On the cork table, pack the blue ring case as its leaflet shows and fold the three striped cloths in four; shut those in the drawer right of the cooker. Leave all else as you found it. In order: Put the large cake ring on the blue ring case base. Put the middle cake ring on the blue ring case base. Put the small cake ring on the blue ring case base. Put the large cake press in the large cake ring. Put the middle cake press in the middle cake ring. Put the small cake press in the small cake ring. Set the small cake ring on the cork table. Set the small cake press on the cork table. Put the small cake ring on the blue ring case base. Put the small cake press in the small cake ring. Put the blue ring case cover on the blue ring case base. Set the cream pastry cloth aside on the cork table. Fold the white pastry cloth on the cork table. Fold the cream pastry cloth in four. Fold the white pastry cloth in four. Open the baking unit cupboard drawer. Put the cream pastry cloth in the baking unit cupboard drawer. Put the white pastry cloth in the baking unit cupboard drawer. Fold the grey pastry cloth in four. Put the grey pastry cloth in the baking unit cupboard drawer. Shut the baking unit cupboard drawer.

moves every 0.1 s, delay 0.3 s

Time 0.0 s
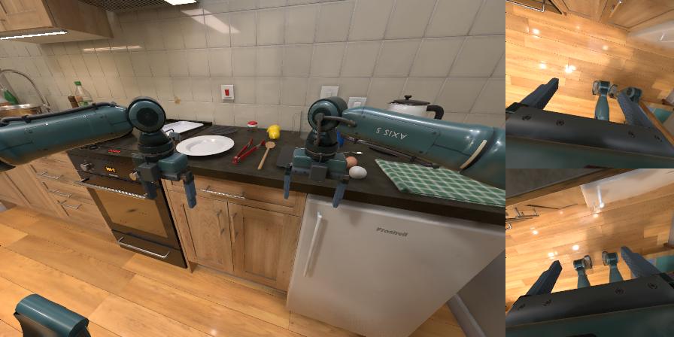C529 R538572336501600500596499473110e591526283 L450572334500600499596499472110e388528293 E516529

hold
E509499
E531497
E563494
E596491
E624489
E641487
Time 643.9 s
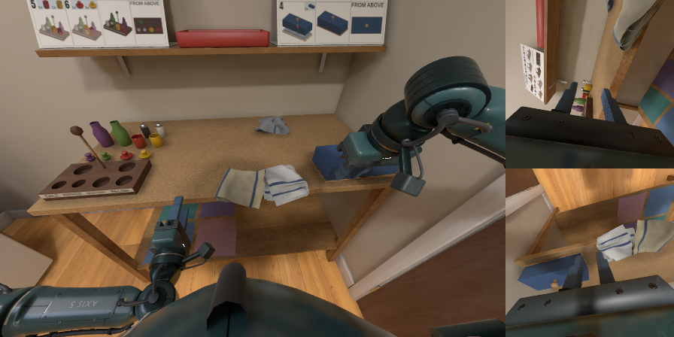C542 R554568320496594534400500490025e624543279 L454596320491500600500600500045e386582258 E494541

B511512521
B513515525
R500500500 B515517530
B517520534
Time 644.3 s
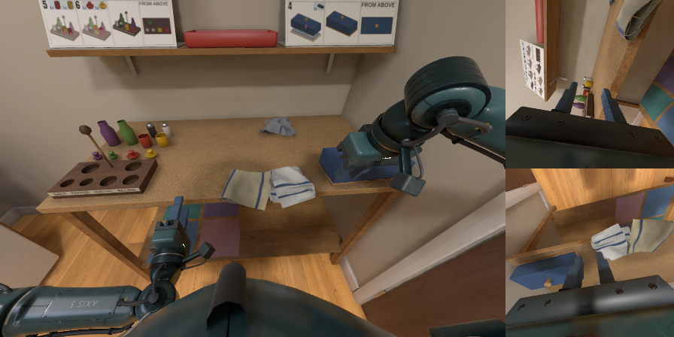C542 R554568320496594534400500490025e624543279 L454596320490500600500600500045e386582258 E494541

B519522538
B521525541
B523527545
B525530549
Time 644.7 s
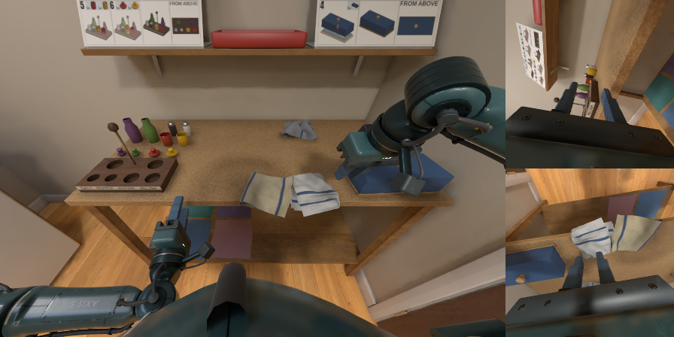C542 R554568320496594534400500490025e624543279 L454596320491500600500600500045e385582258 E494541

B526532552
B528533555
B529535558
B530537561
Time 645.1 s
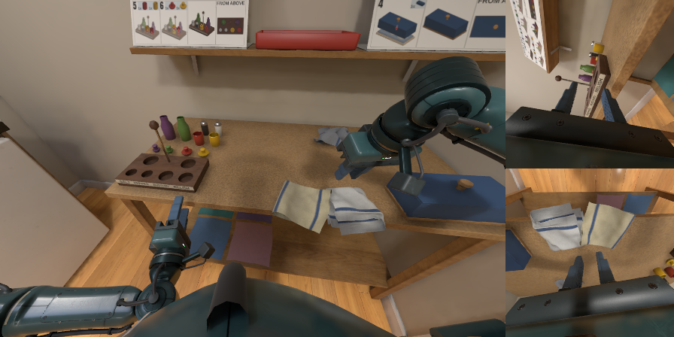C542 R554568320496594534400500490025e624543279 L454596320491500600500600500045e385582258 E494541

B531538563
B532539565
B533541566
B533542567
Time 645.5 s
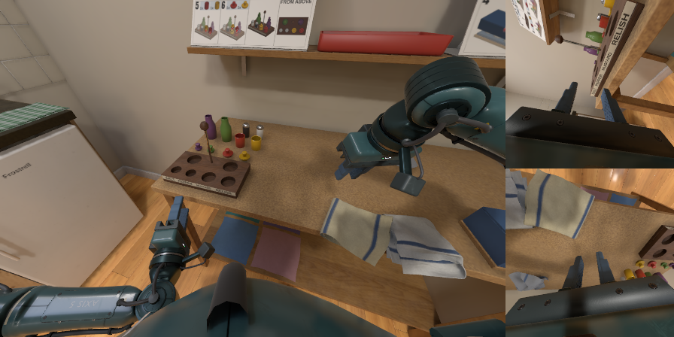C542 R554568320496594534400500490025e620543284 L454596320491500600500600500045e383582257 E494541

B534542569
B534542570
B535543570
B535543570
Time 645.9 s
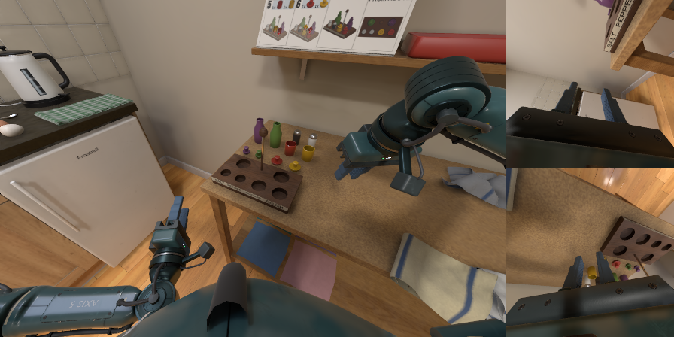C542 R554568320496594534400500490025e620543284 L454596320491500600500600500045e382582257 E494541

B534543570
B534542570
B534542569
B533541567
